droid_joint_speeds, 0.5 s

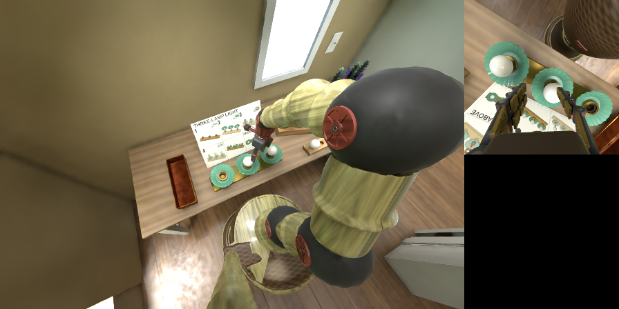R joints 6 -12 34 121 0 36 129, 392 -34 185, 2 0 -100, -71 71 -1, 66. Torso joints 248. Base. Camera 36 178 901, 47 -10 -88, -21 -98 0

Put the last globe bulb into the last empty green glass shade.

[0.54, 0.15, -0.04, -0.19, 0.01, 0.07, -1.25, 0.46, 0.000, 0.000, 0.000, 0.000]
